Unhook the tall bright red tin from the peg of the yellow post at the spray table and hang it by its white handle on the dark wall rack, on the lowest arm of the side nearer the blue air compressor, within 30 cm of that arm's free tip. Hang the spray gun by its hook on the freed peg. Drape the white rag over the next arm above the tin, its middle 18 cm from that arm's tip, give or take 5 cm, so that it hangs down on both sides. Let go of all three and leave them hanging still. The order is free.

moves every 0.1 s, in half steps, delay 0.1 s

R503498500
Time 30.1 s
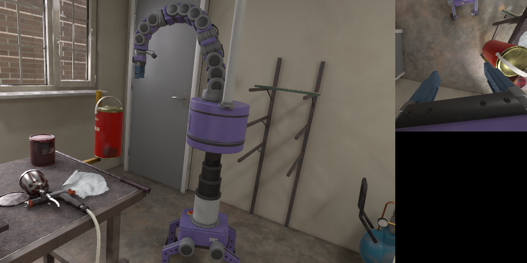C515 R413532654499600500494500400094e461434647

E509497
E532488
E565477
E598464
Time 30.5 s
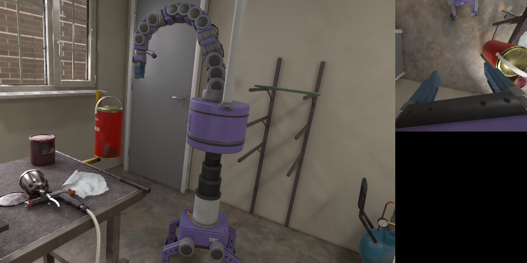C515 R413532654500600500494500400094e461434648

E624455
E637451
R502496499 E635452
E618458
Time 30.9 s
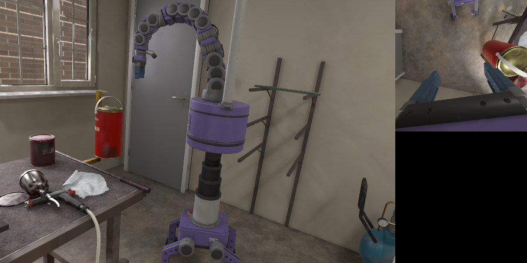C515 R413532654500600500494500400094e461434648

E589468
E553481
hold
hold
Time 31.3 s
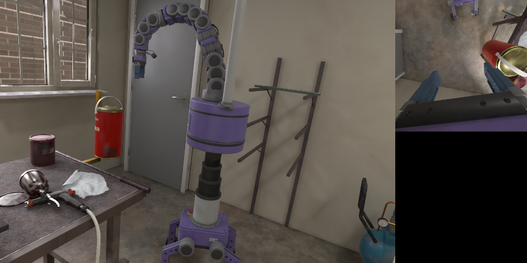C515 R413532654500600500494500400094e461434647

hold
hold
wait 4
Re500504500
Re502508498
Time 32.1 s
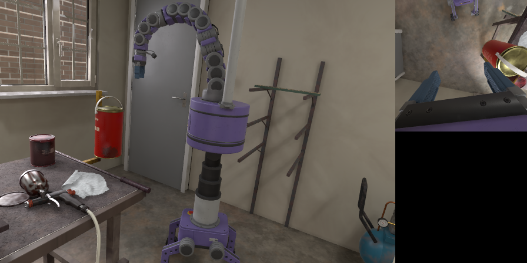C515 R413532654500600500494500400094e461434647

Re504510498
Re504512498
R502496500e504514496
Re506516497
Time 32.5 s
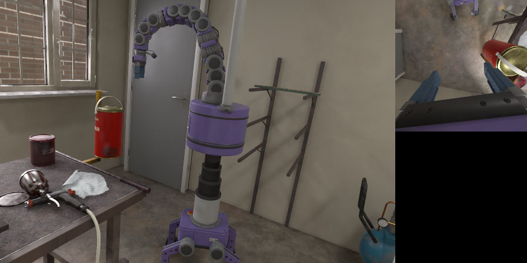C515 R412532654499600500494500400094e462436647

R504496498e506518497
Re506520495
Re506522495
Re506524495
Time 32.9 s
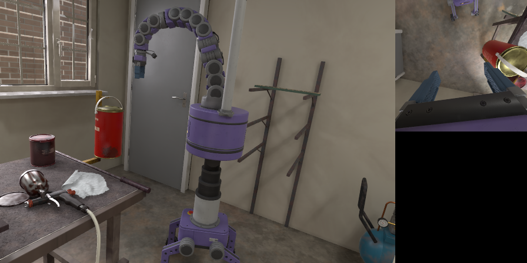C515 R413532653499600500494500400094e464439646

R502496500e506526495
Re506526495
Re506526495
Re504526494
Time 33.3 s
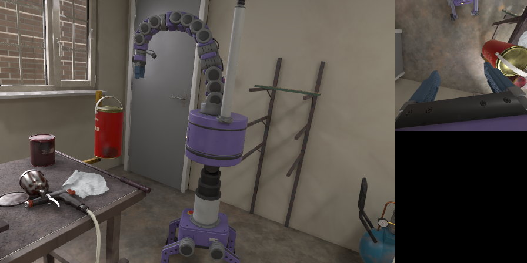C515 R413532653499600500494500400094e466445645

Re504528494
Re504530494
Re503530494
Re501528494
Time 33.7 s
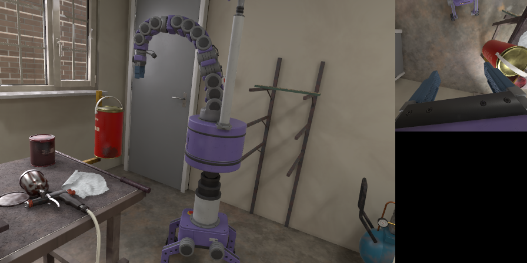C515 R413532654500600500494500400094e468450644

Re501528494
Re501530494
Re499532494
Re499532494
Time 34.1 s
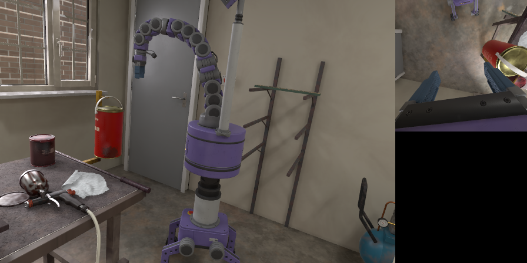C515 R413531654499600500494500400094e469456643

Re497532494
Re497526494
Re494522496
R502500500e494518497
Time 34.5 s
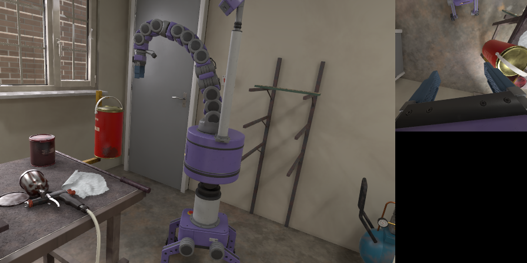C515 R413531653499600500494500400094e469462642

Re494516497
hold
Re496508498
hold
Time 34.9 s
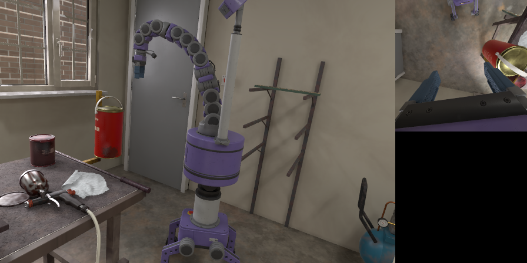C515 R413531653499600500494500400094e469465641

hold
hold
hold
R497504488498492504497
R492508477497484510492
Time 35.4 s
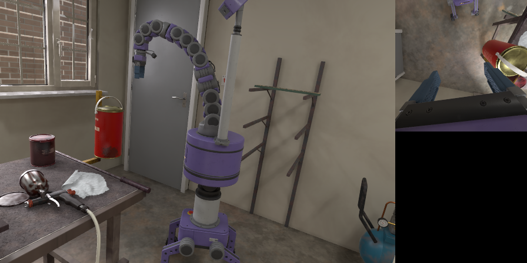C515 R413532654500600500494500400094e469465641

R487512467495478514500
R483516458493472515495
R480518456492468517500
R482518456492468517496
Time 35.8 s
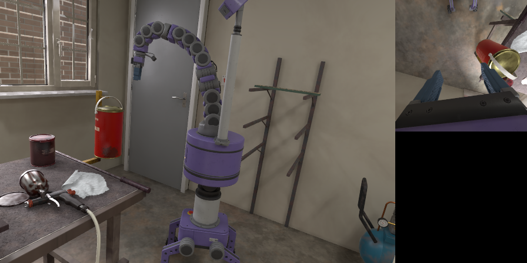C515 R409535647492600496510496401081e472466641

R482518456492470517500
R482516456492470517495
R482516454492470517500
R484516454493468515495
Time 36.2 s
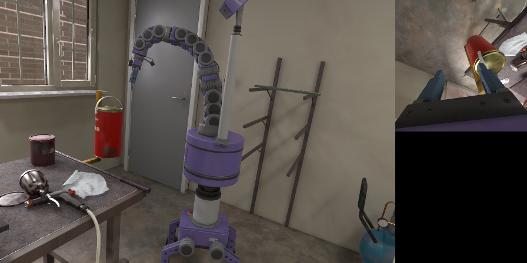C515 R405539637481597487533494406072e474467642

R482514456492468517500
R484516456492470517495
R484518454490470517500
R484518454492470517495
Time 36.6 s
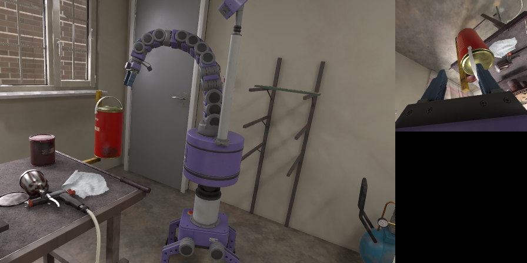C515 R401543628474594477554495416062e474470644

R484516456492470517500
R485514459493470515500
R489512467493476511500
R492508475495484510500
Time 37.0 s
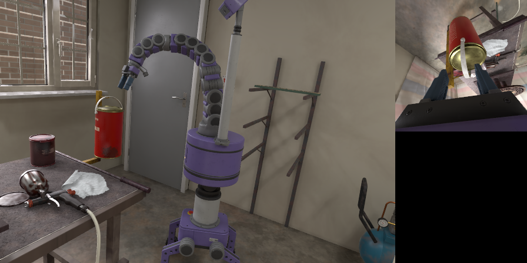C515 R397547618470589466572498431057e472476648

R497502488497492506500
R500498496500498502497
R502498500500500502497
hold
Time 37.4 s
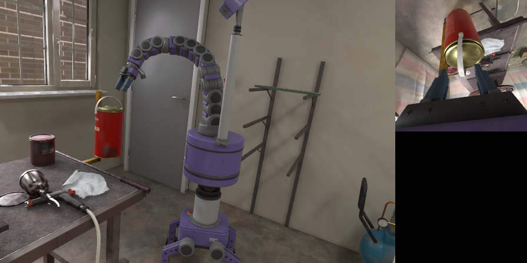C515 R395548615469587461577500437054e471478648

R504498500500500500500
hold
hold
hold
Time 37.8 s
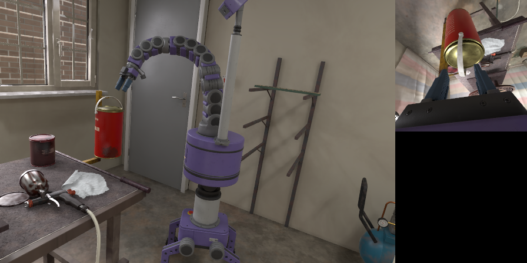C515 R395549615468587461577500437054e471478649

hold
hold
R504496500
R504494502
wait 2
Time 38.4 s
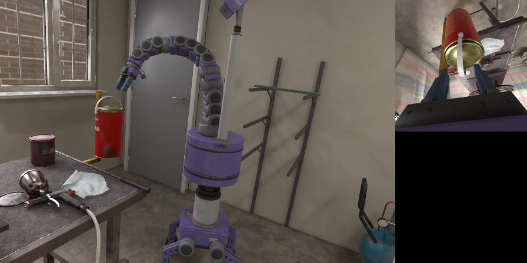C515 R396548615468587461577500437054e472478649

hold
R499510494500500500497
R493526489500500500494
R489538485
R487540483500500500496
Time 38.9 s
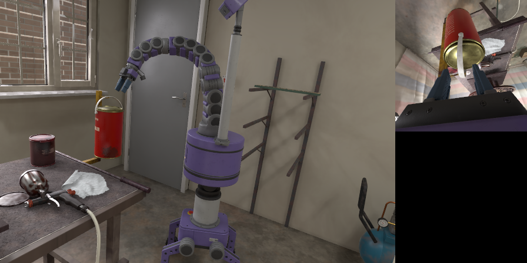C515 R394551614468587461577500437048e470479648

R486540481
R485540483
R489534487
R493524489
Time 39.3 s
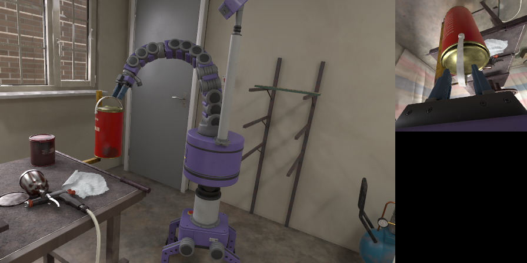C515 R391561610469587461578500437044e465484646

R497510494
R500500498500500500497
R504496502500500500497
R502498502500500502460
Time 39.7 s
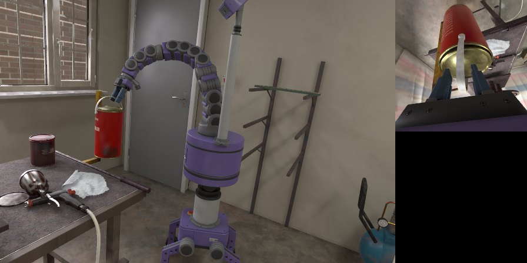C515 R390564609469587461578500437041e462485645

hold
hold
hold
hold
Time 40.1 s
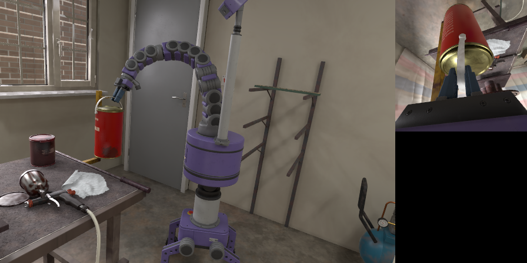C515 R389564609468586461577500437017e463485646

hold
hold
hold
Re498508504
Re499514510
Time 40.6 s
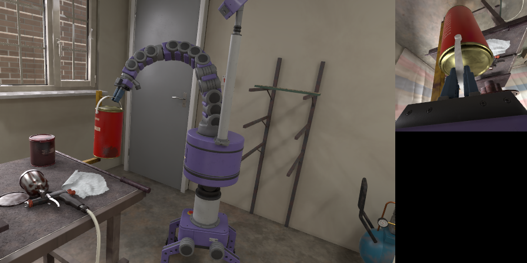C515 R390564609468586461577500437015e463486646

Re499518512
Re501522514
Re501524512
Re501524510
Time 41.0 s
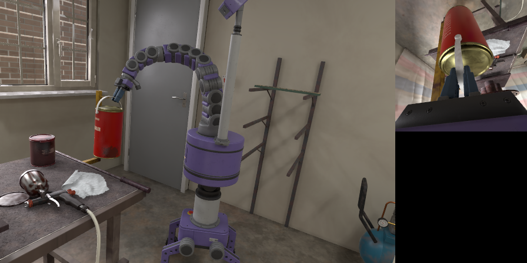C515 R390564609468586461577500437015e463489649

R502496498e501522508
Re501524508
Re501526510
R502490500
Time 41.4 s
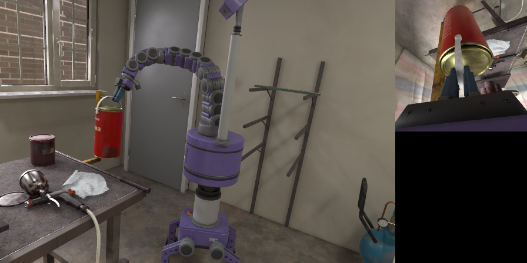C515 R390564609468587461578500437015e464494651

R504476498500500500500
R512466495
R525468486498502500500
R542476480
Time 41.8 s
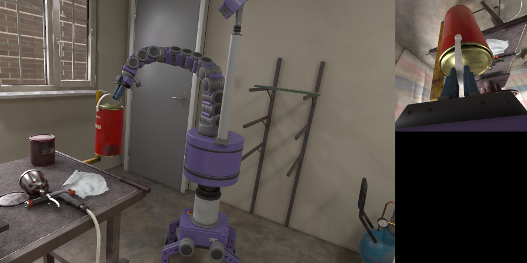C515 R391560608469587462577500437015e465493651

R558488475
R570494480
R579498491
R582500503
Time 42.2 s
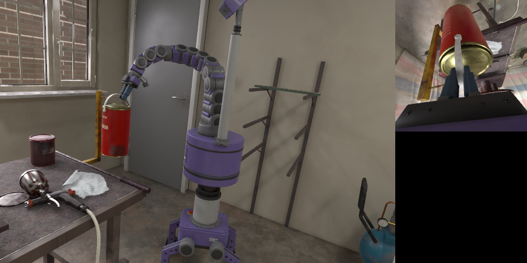C515 R403559603468587462577500436015e473489653

R577504513500504500500
R561500511500510500500e555498519
R546494502498518500500e544488502
R533492493498524500500e536472479
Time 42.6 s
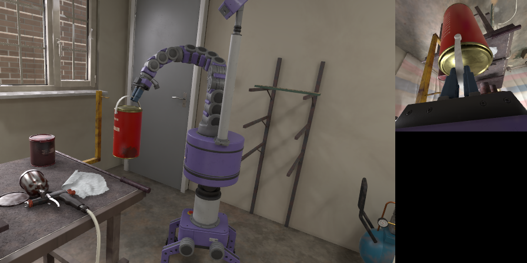C515 R418560605466587464573501432015e486488657

R521492488498528502500
R516490481498530502500
R512488481500534502500
R510486479500534500500
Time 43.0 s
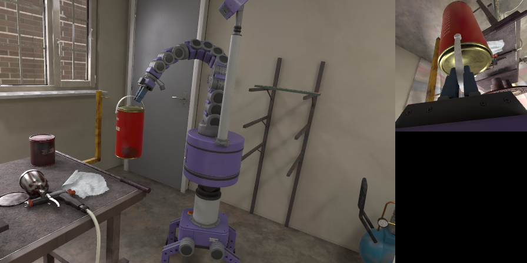C515 R422559602458586472556501417015e493480649

R508486477500536502500
R504484476498536502500
R502484476498536502500
R500484476498536502500
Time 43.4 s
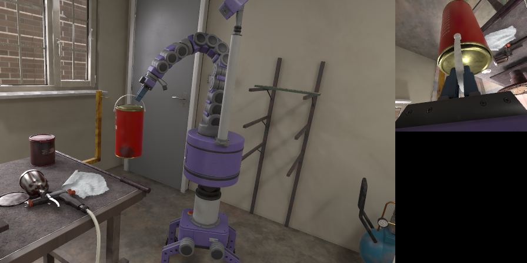C515 R423557597452586484532501405015e498471632

R502486476500536504500
R504486476500538504500
R502484476500538504500
R502484476500538502500
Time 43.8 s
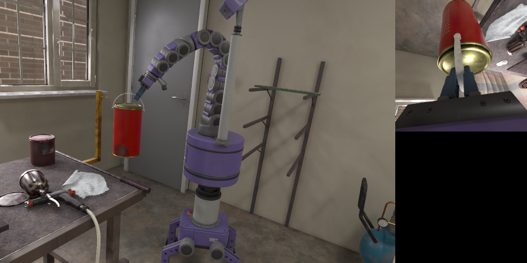C515 R423555591448585499504501400015e501468612

R502484476500538502500
R504486476500538504500
R504486478500536504500
R504484476500536504500
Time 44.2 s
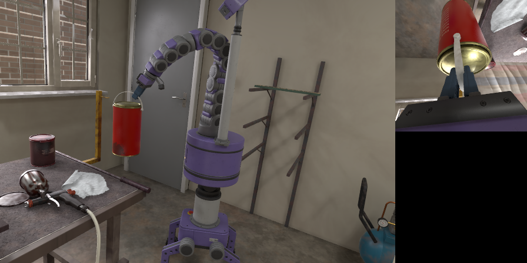C515 R423553586449585514475501403015e504468593

R506486478500538502500e495512437
R504486478500534504500e488508453
R503488484500526502500e484502471
R505492492500516502500e487502483
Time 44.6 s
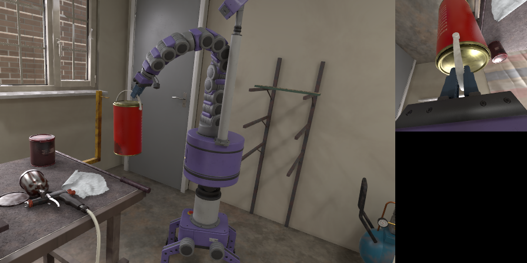C515 R423551580453584526451500413015e504470581

R502492498500506502500e493502491
Re496502496
hold
hold
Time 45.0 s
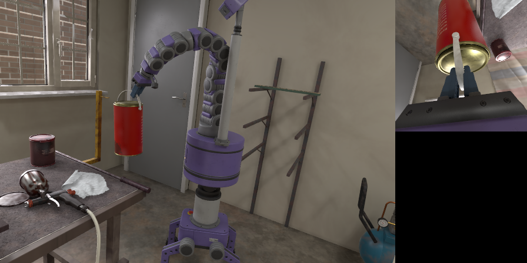C515 R423550580455584529447500415015e502470579

hold
hold
R504494504502502502500
hold
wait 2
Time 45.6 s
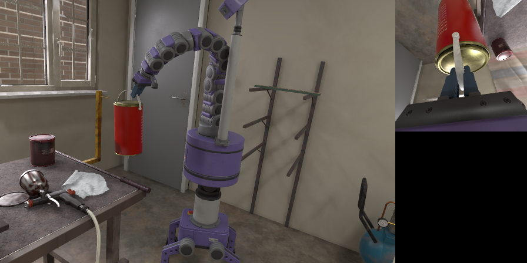C515 R423550580454584530446501416015e502471578

B500500503
B501500508
B501501515
R502494502 B502501522
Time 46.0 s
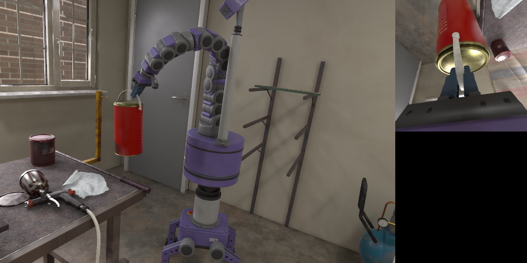C515 R424550578454584529448500415015e503471578

B502501529
B503501535
B504502540
B504502546
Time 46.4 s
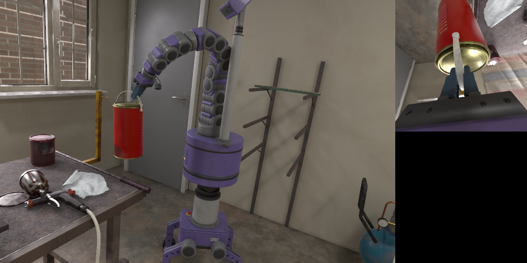C515 R427550567451584525455500410015e505471575

B504502552
B505503558
B505503562
B505503566
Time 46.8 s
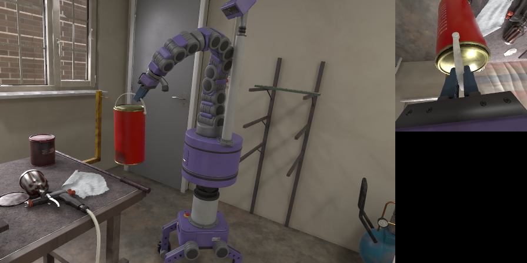C515 R434550549448584516470500404015e510471569

B506503571
B507503574
B506503577
B506504580
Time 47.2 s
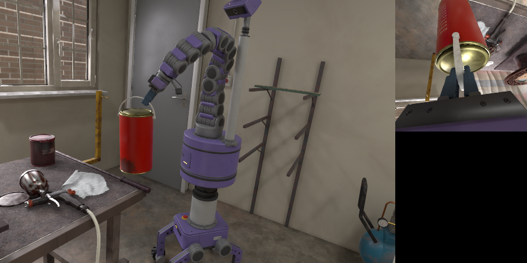C515 R449550527446584505491501400015e519471563

B507504583
B507504585
B507504585
B507504586
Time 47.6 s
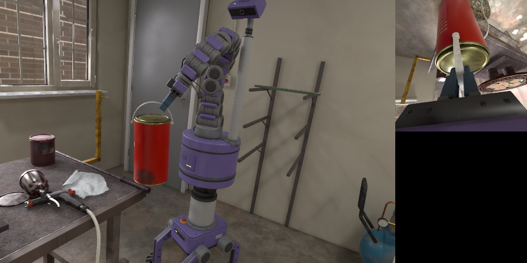C515 R471550506446584492516501401015e530471559

B507503586
B507503586
B507504585
B507504584
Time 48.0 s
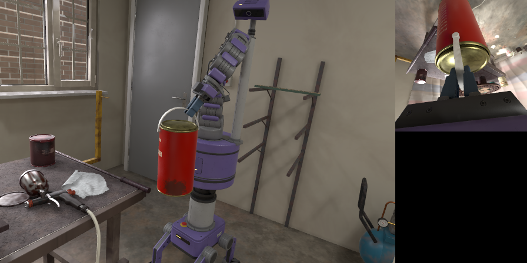C515 R499550492450584478541500409015e542471557

B507504581
B507504579
B506503576
B506503573
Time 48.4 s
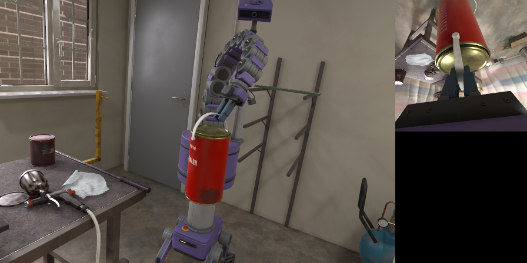C515 R528550484457584467562501421015e555471558

B506503569
B505503565
B505503561
B505502556
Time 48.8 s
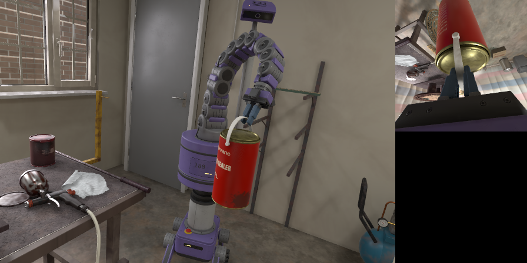C515 R553550484464584459576501435015e564471562

B504502550
B503502544
B503502538
B503501532
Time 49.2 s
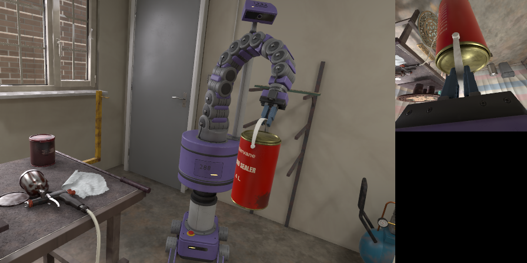C515 R571550487471584454585500447015e571471565

B502501526
B502501520
B501501513
B501500506
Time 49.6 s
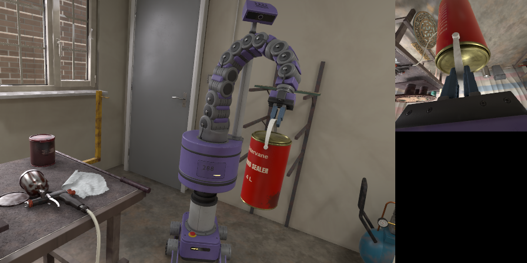C515 R579550489474584452588500453015e574471568

B500499503
B500498507
B500497513
B500496520
